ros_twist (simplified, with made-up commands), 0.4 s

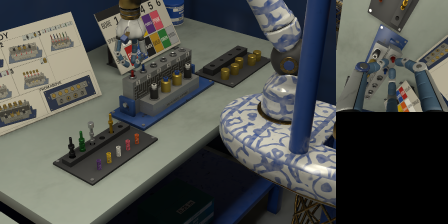R 515 148 191, 1 -1 -100, 100 0 1, 18, tips 0 -17 146, 15 8 146, -14 9 146. Base. Camera -531 1280 938, 54 -67 -52, -78 -62 -1

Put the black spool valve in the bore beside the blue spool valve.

twist: {linear: {x: -0.030, y: 0.230, z: -0.043}, angular: {x: 0.01, y: 0.01, z: 0.02}}
gripper: {position: 0.018}
thumb: {thumb_x: 0.000, thumb_y: 0.000, thumb_z: 0.000}
index: {index_x: 0.000, index_y: 0.000, index_z: 0.000}
middle: {middle_x: 0.000, middle_y: 0.000, middle_z: 0.000}
cmd_vel: {linear: {x: 0.000, y: 0.000}, angular: {z: 0.000}}
